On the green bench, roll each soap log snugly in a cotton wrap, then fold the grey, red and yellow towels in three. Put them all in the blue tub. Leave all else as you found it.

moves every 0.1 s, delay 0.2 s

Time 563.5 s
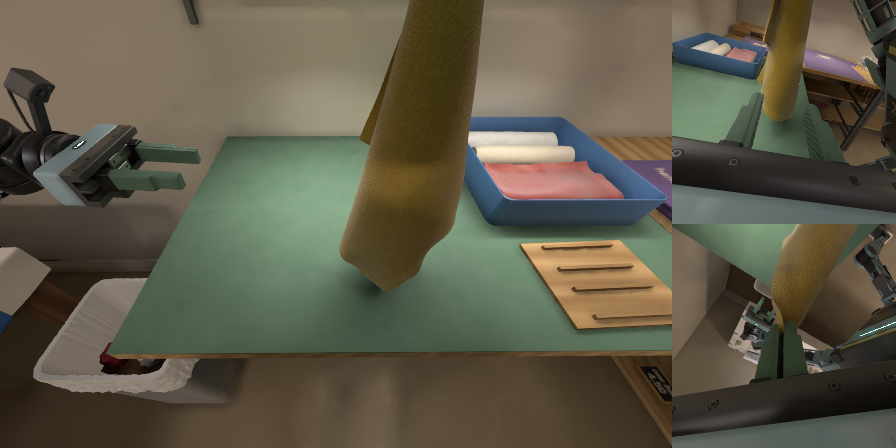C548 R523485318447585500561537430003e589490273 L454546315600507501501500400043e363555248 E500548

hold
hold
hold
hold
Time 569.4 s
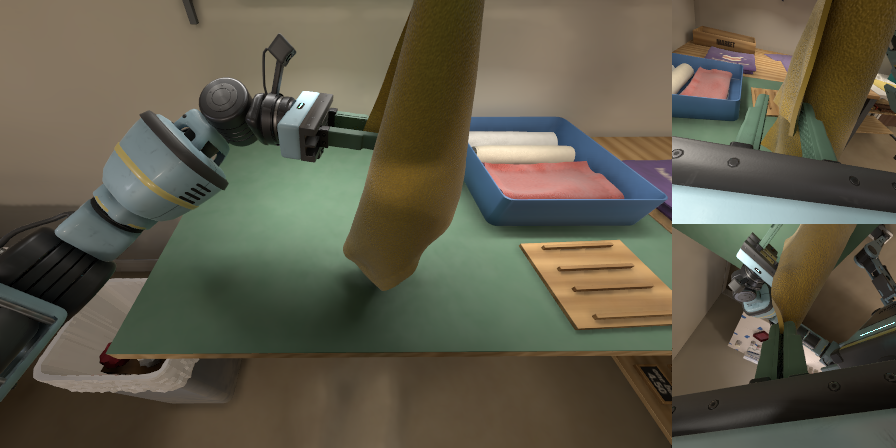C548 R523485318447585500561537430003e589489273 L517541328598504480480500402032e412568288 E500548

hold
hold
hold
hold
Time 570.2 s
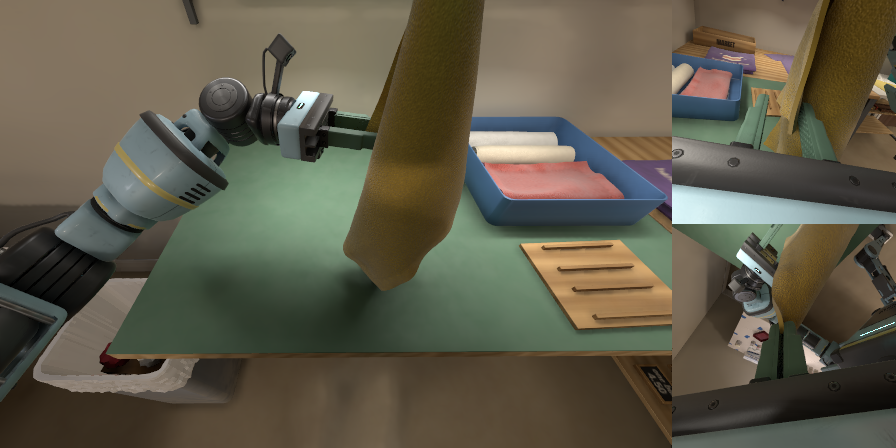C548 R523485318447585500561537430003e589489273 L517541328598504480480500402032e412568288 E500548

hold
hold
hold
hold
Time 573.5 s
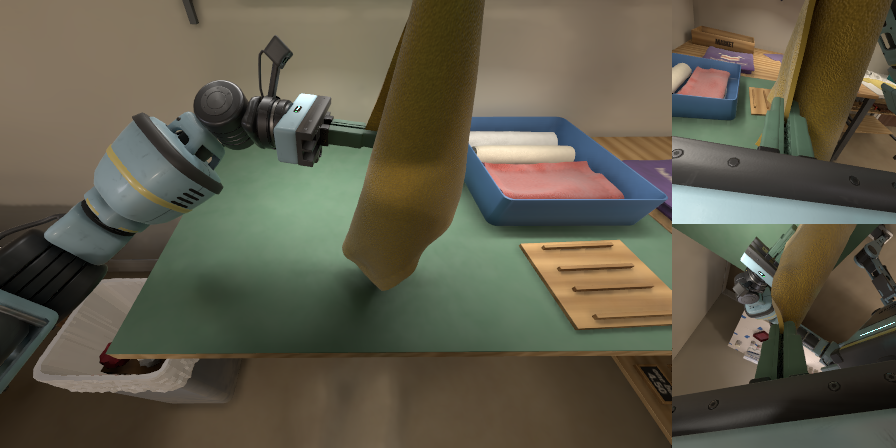C548 R523485318447585500561537430003e589489273 L516541325598504481481500402003e410568287 E500548

hold
hold
hold
R500500500501498500500 L497499499500500501500
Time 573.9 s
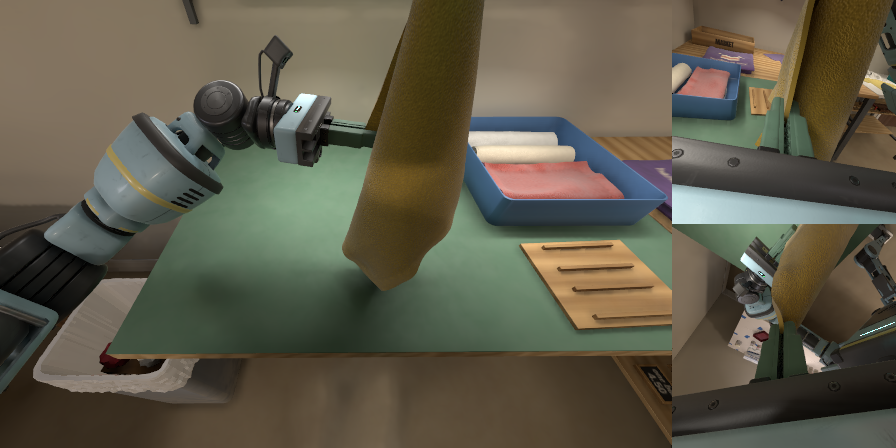C548 R523485318447585500561537430003e589489273 L516541325598504481481500402003e410568287 E500548

R501500500503495500500 L493497499500500502500
R500500499504494500500 L490496499501499503500
R500499499505493500500 L489495498501499503500
R501499499505492500500 L489495498501499504500
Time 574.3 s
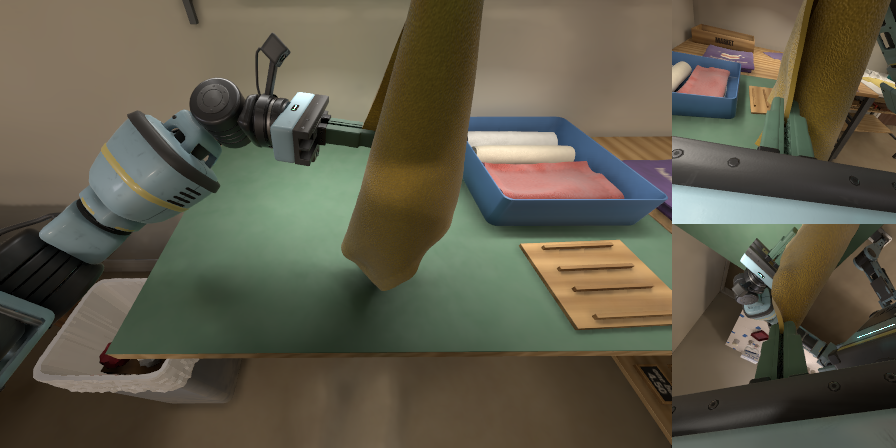C548 R523485318447585500564540434003e589490274 L514541325598506481481500402003e407566287 E500548

R501500499505491500500 L488495498501499504500
R500501499505491500500 L487495498501499504500
R500500499506490500500 L487494498500499504500
R501499499507490500500 L487494498500499505500
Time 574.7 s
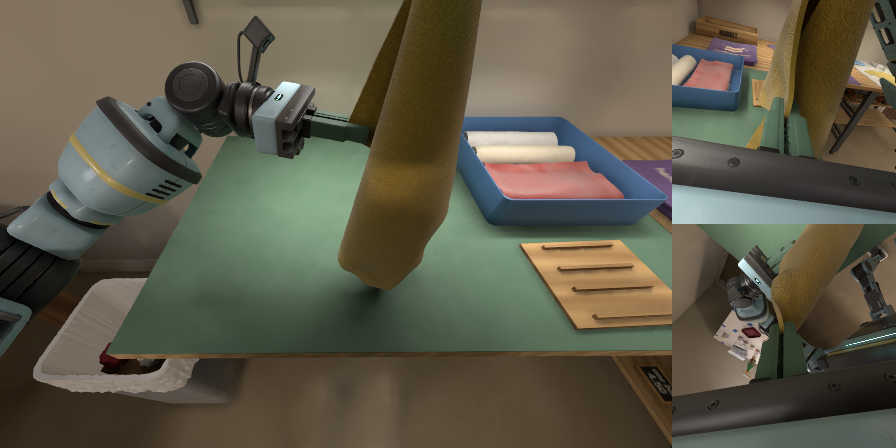C548 R524485318447585500572544446003e589491274 L509538324598512483483500402003e403563286 E500548

R501500499507490500500 L487494498501499505500e487485497
R501500499507489500500 L486494498501499505500
R500500499507488500500 L486493498501499505500
R500500499507488500500 L486493497501499506500
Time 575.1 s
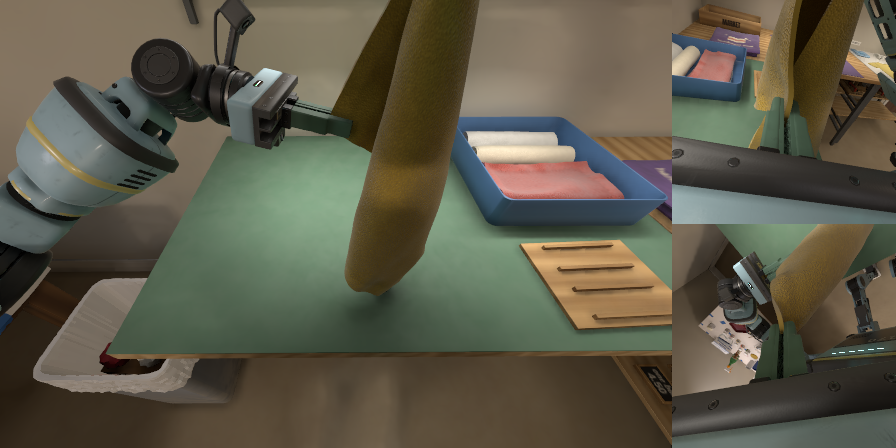C548 R524485317447585500579549462003e590491275 L503536323597519485484500401003e397557284 E500548

R501500498507488500500 L486493497501499506500
R501500498507488500500 L487493496501499505500
R501501498508487500500 L487492496501498505500
R501501498508487500500 L488491496500498506500
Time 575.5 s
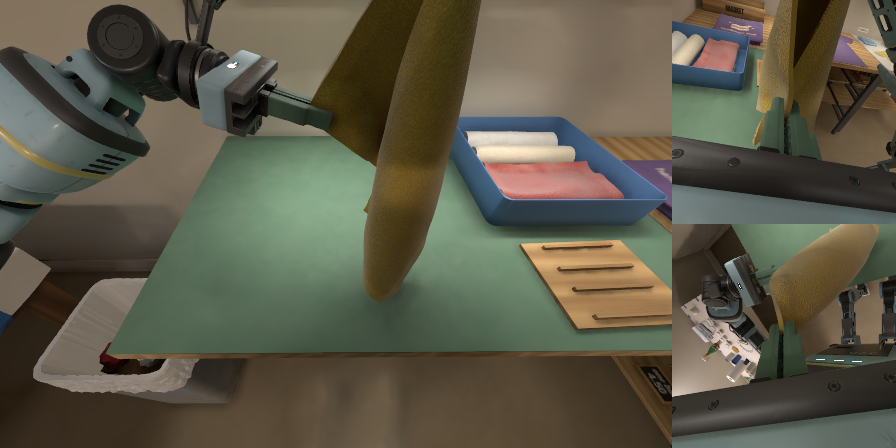C548 R524485317447585500584552482003e590493276 L497533322595527486486500401003e393552283 E500548

R501500498508487500500 L488491496500499506500
R501500498508487500500 L489492496501499506500
R501501497508487500500 L489491496501498506500
R501501497508487500500e504501499 L489490496501498506500
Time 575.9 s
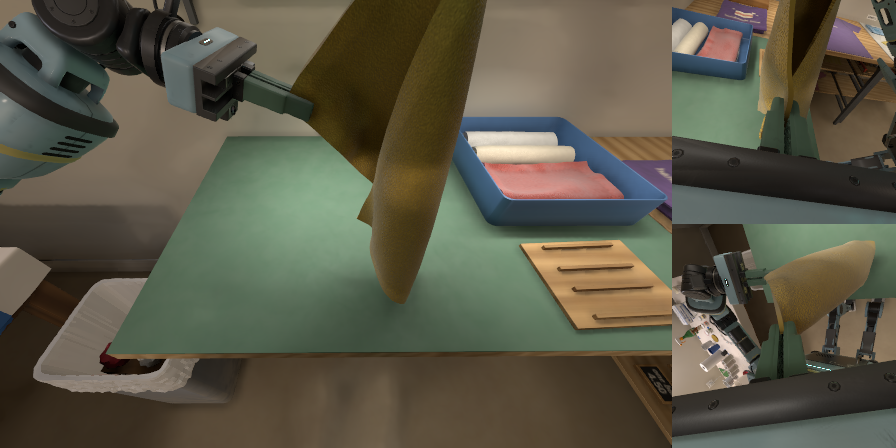C548 R524485316447585500585553505003e591494276 L492529320593535489488500401003e390547281 E500548

R501500497509486500500 L490490496501499506500
R501500497509486500500 L490491496500499506500
R501501498508486500500 L490491496500498506500
R501501498508486500500 L490490496501498506500
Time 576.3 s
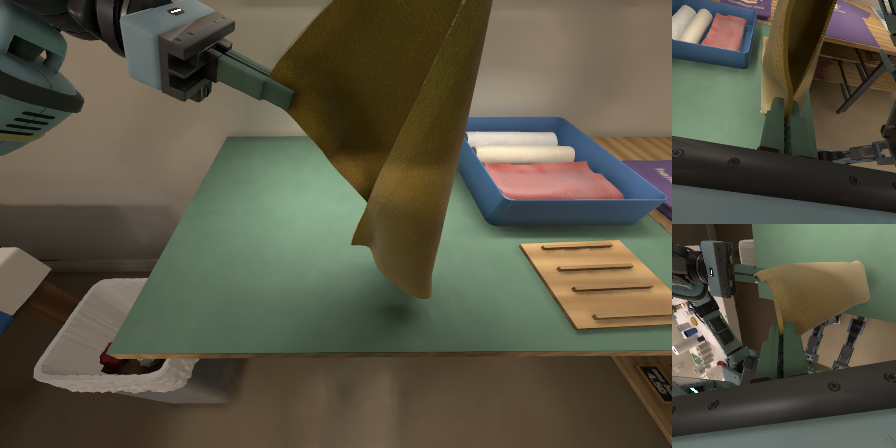C548 R525486315447585500581550529003e592495277 L487525318590544491490500400003e388541280 E500548

R501500497509487500500 L491490495501499505500
R501500497509486500500 L492490496500499505500e496485496
R501500497508486500500e502502499 L492490496500499505500
R501500497508487500500 L492489496500499506500
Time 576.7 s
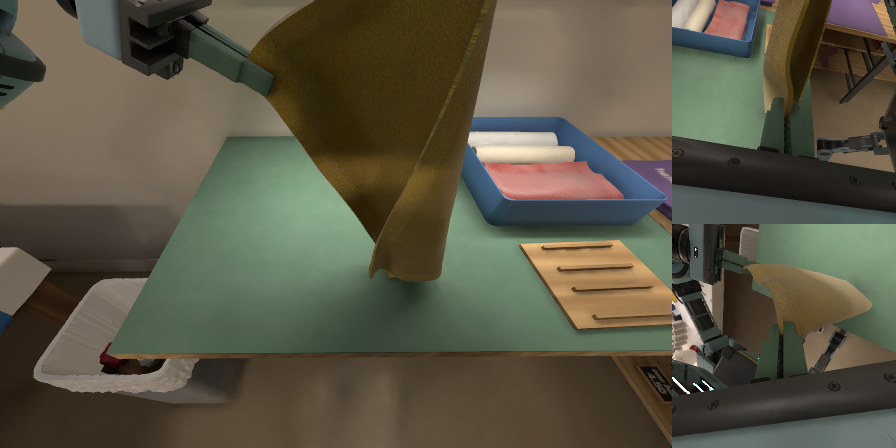C548 R525486313447585500573545551003e592496277 L483521316586551494492500400003e386535278 E500548

R501500497509487500500 L492488495500498506500
R501502498508486500500 L493490495500498506500
R501502498508486500500 L493489496501499505500
R501502497508487500500 L493488496501499505500
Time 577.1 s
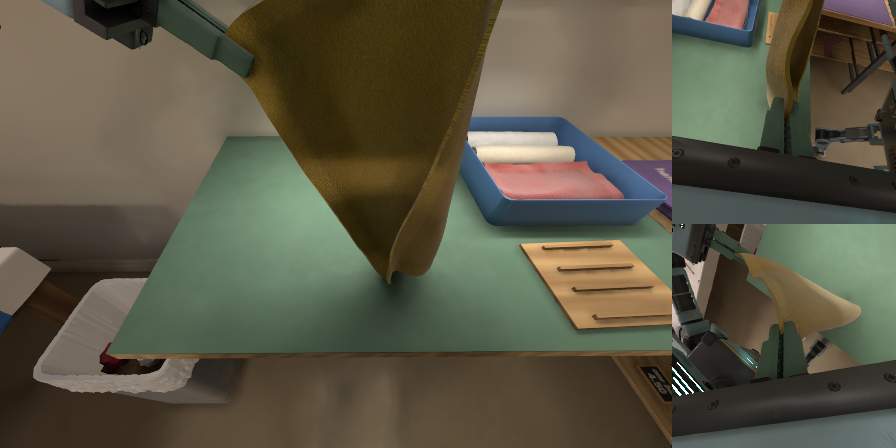C548 R526486312447585500561538570003e593497278 L480516314581558496495500400003e386528277 E500548

R502502497508488500500 L493487496500499506500
R502502497508488500500 L494487496500499507500
R501503497507488500500 L496488495500499507500
R501503497507488500500 L496487495500499507500
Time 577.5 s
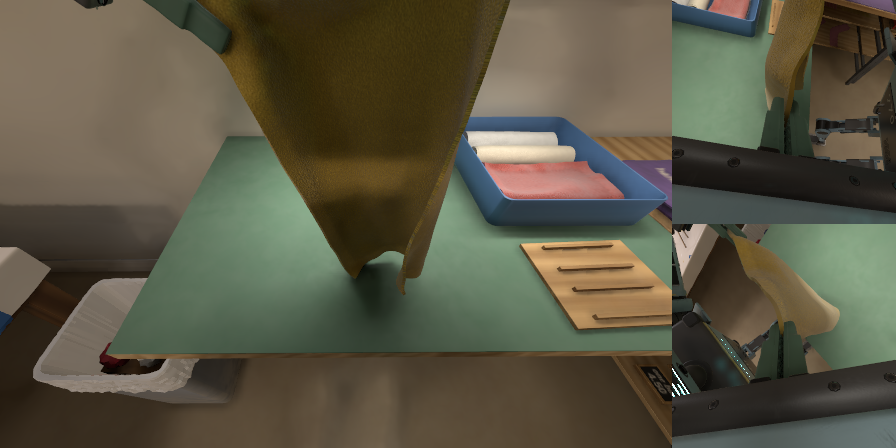C548 R526487311447585500545528584003e594499278 L477511312576565497496500400003e387522277 E500548

R501503496507489500500 L495487496500499507500
R501504496507489500500 L496486496500499507500
R501505497507489500500 L497486495500499507500
R501505497506490500500 L496486495501498507500
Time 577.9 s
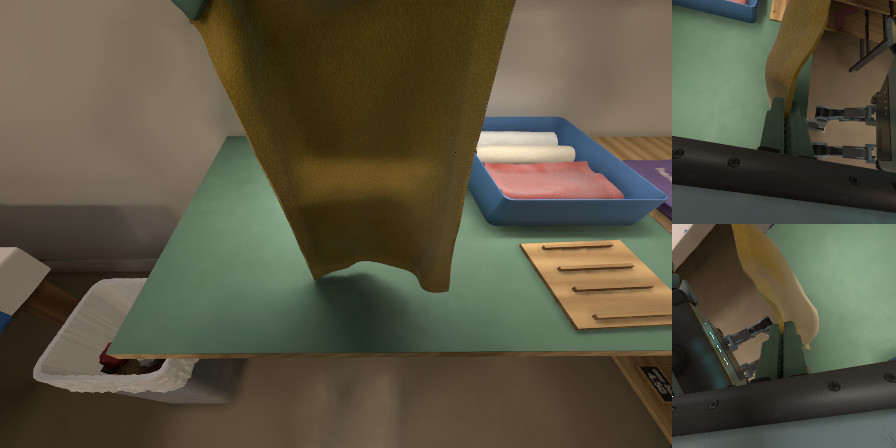C548 R527488309447585500530519594003e595501279 L475505310569573498497500400003e391516277 E500548

R501504496506490500500e506502498 L497487496500498507500
R501504496506490500500e506502498 L497487496500499507500
R502504497505491500500e503504501 L498487495500499507500
R501505497505492500500 L498488496500499507500
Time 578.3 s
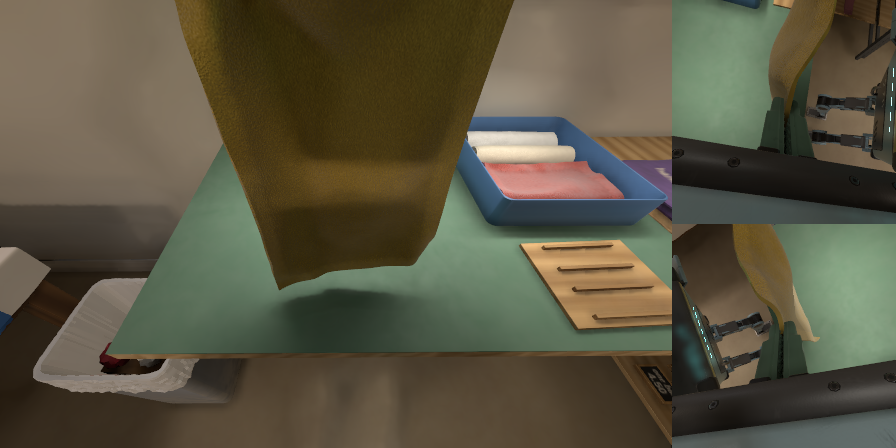C548 R527491308447585500515510598003e597503279 L473499308561579499500500400003e395508277 E500548

R501505497505493500500 L498489497500499506500
R501504497504493500500 L498490497500499505500
R500503498503494500500 L498491497500499504500
R500502499502496500500 L499495498500500503500
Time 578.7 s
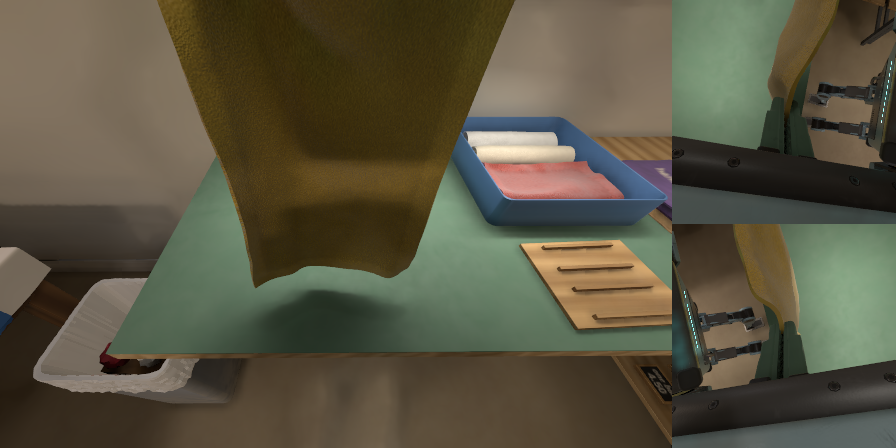C548 R528493307447585500504502600003e599505280 L472494307553585500501500400003e399502276 E500548

hold
hold
hold
hold
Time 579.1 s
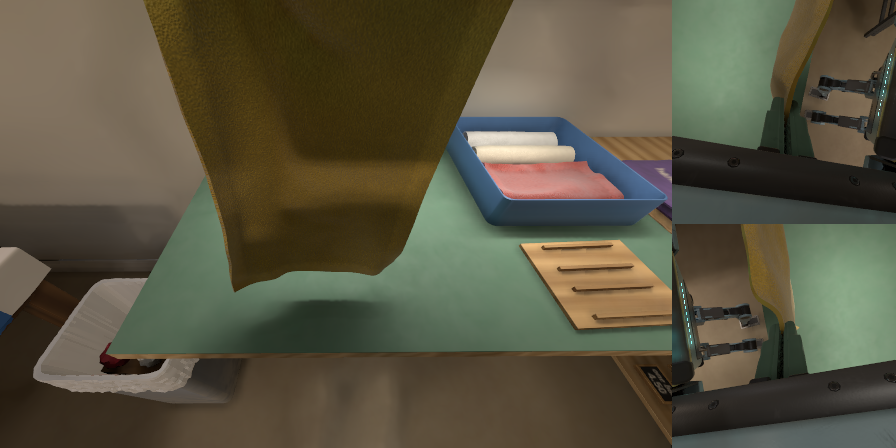C548 R528493306447585499499500600003e599506280 L472492306550587500501500400003e400501276 E500548

hold
hold
hold
hold
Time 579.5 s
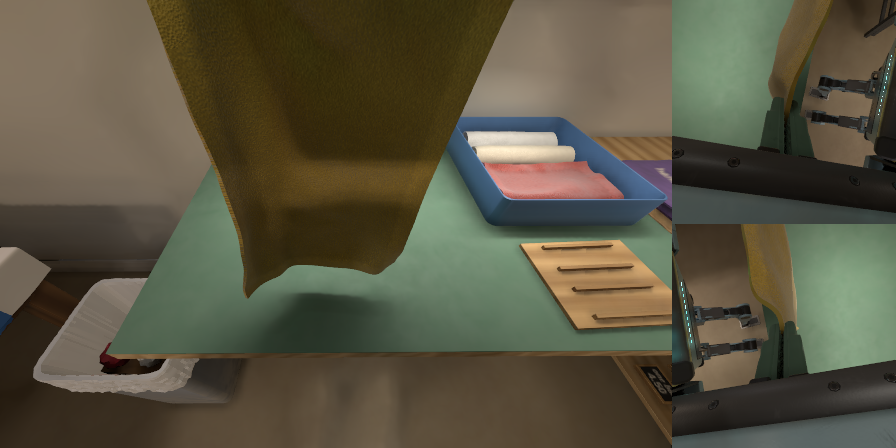C548 R528493306447585499499500600003e599506280 L472492306550587500501500400003e400501276 E500548

hold
hold
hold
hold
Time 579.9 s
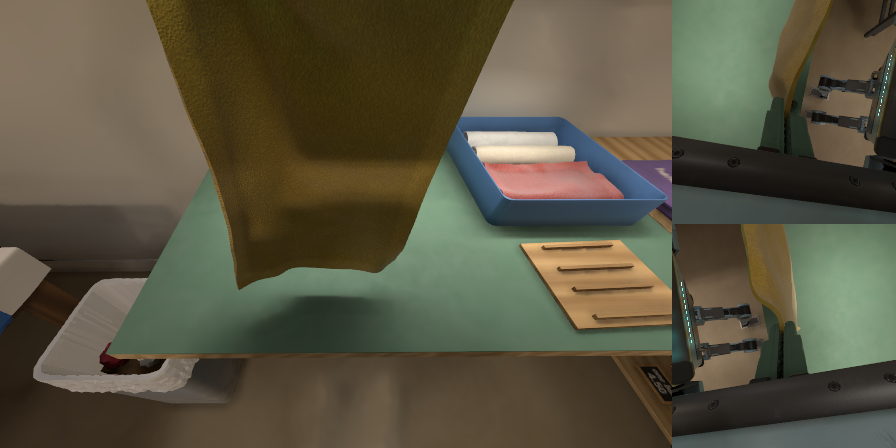C548 R528493306447585499499500600003e599506280 L472492306550587500501500400003e400501276 E500548

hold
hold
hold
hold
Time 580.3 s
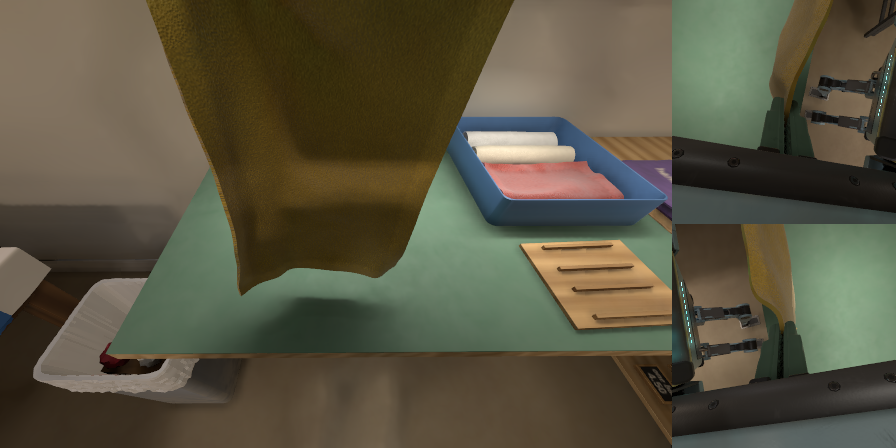C548 R528493306447585499499500600003e599506280 L472492306550587500501500400003e400501276 E500548

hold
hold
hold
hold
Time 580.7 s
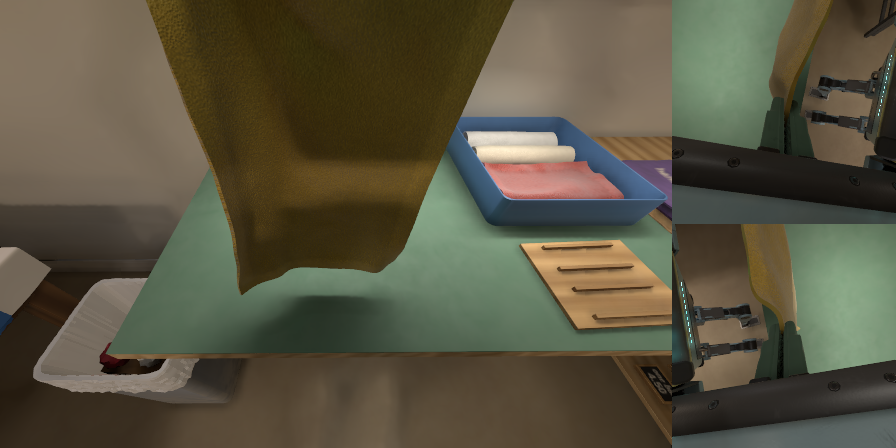C548 R528493306447585499499500600003e599506280 L472492306550587500501500400003e400501276 E500548

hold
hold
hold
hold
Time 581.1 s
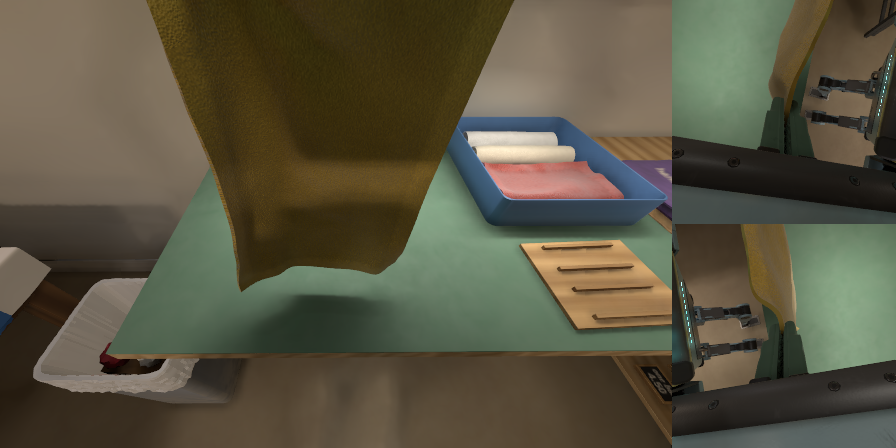C548 R528493306447585499499500600003e599506280 L472492306550587500501500400003e400501276 E500548

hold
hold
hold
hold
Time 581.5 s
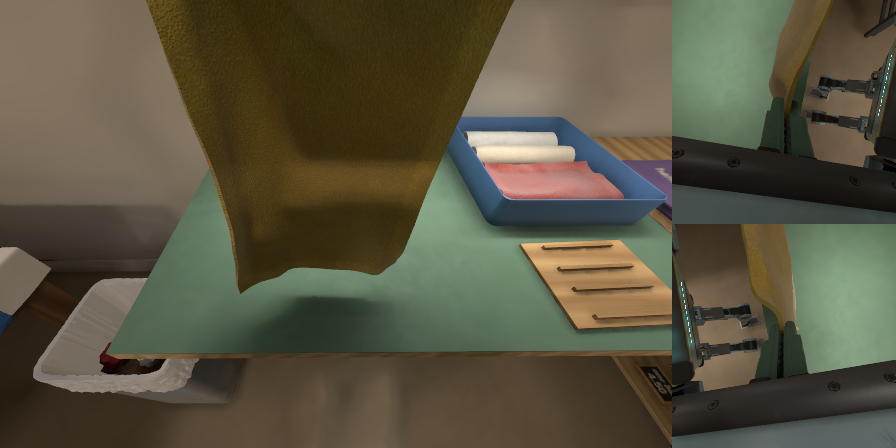C548 R528493306447585499499500600003e599506280 L472492306550587500501500400003e400501276 E500548

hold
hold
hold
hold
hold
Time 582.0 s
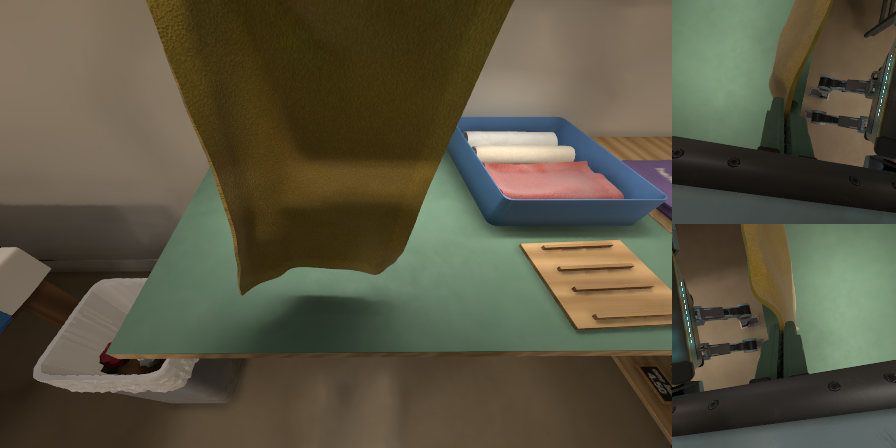C548 R528493306447585499499500600003e599506280 L472492306550587500501500400003e400501276 E500548

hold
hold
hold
R500503500 L499503500
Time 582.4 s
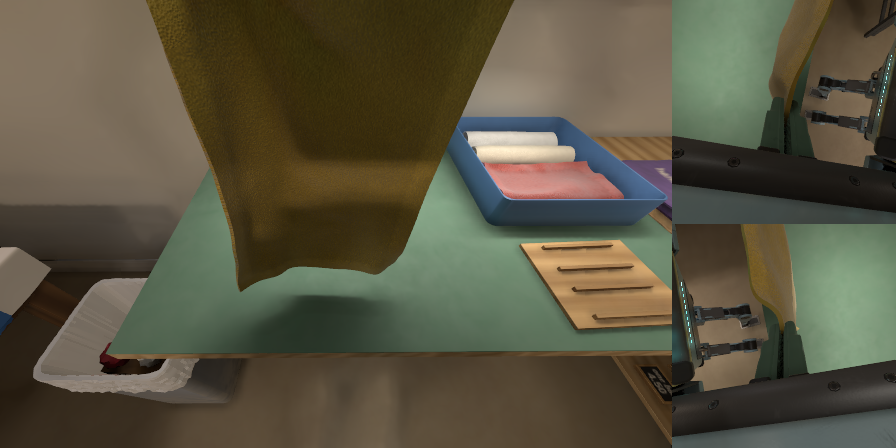C548 R528493306447585499499500600003e599506280 L472492306550587500501500400003e400501276 E500548

R501507500501500500500 L499507500501499501500
R502509500 L498509500
R502509499 L498510500501500502500
R501511500501499500500 L498511500e495503499
R501513501 L499513501501500502500e494503498
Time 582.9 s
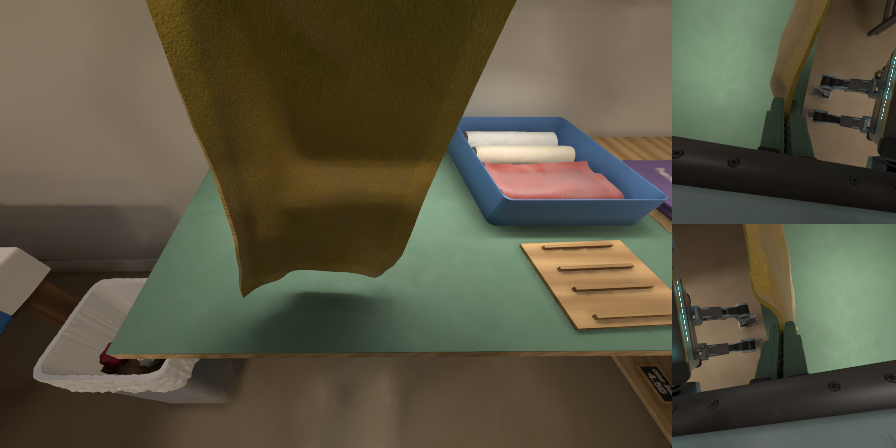C548 R528496306447585500499499600003e601508280 L471496306549587502502501400003e399503276 E500548

R501513503502500500500 L499512505502500502500
R500513506503500500500 L499512509503500502500
R500512511503500500500 L500511513503500502500
R500511515503500500500 L500510515503500501500
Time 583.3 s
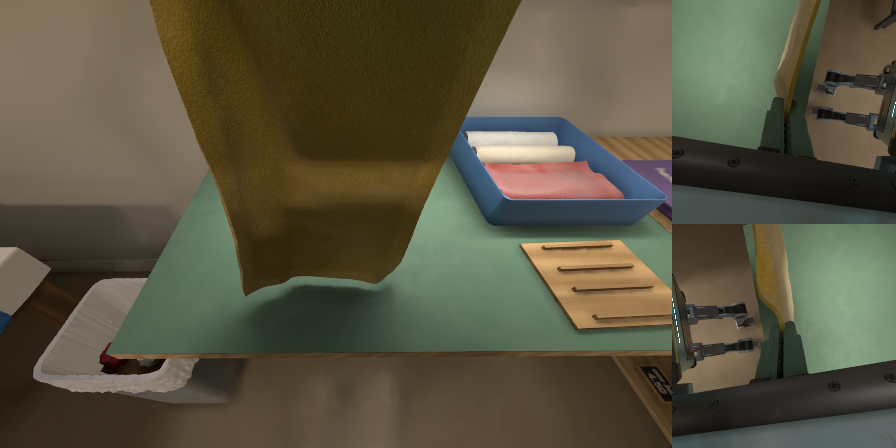C548 R529502307447585502499497600003e604512280 L471501307546589503501503400003e397504276 E500548

R500511517504500500500 L500511517503499501500
R500512517504500500500 L500512517504499501500
R500513518504500500500 L500513517504500501500
R500514518504500500500e502506501 L499514517504500501500
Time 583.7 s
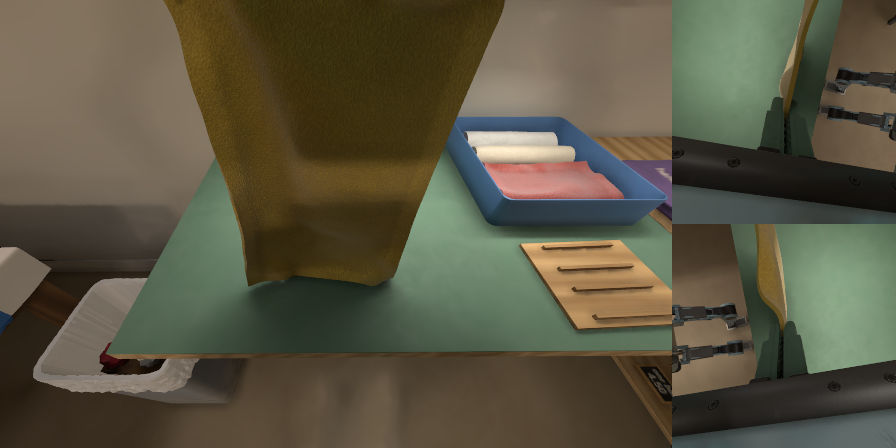C548 R529507313447585506499492600003e604516282 L471506314544589507501508400003e397507278 E500548

R500515517503500500500 L500515517503500501500
R500515517503500500500 L500515516504500501500
R500515517504500500500 L500515516504499501500e498504501
R500515517504500500500 L499516517503499500500
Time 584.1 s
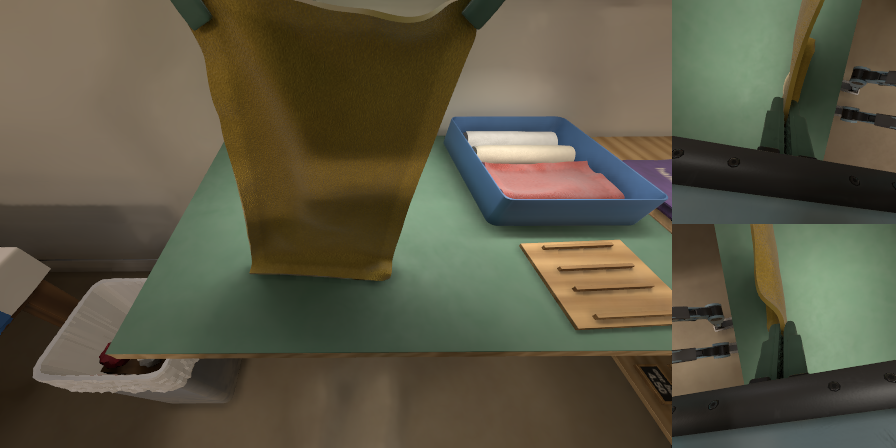C548 R529513321447584510499488599003e604519282 L471512321543590512501513401003e398510279 E500548

R500515516504500500500 L499515516503500500500
R500516517504500500500 L500516517504500501500
R500515517504500500500 L500515516504500501500
R500515517503500500500 L500515516504500501500
